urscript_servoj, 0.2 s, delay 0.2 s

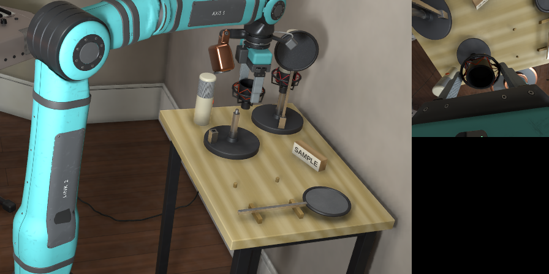R joints -34 0 98 0 83 -150, 557 329 183, 0 0 -100, 6 -100 0, 84. Camera 50 -1130 944, 23 83 -51, 97 -20 12
servoj([-0.5878, -0.0038, 1.7031, -0.0054, 1.4402, -2.6137])
rq_move(60)

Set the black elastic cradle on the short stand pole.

servoj([-0.6344, 0.0116, 1.6948, 0.0031, 1.4358, -2.7340])
rq_move(82)
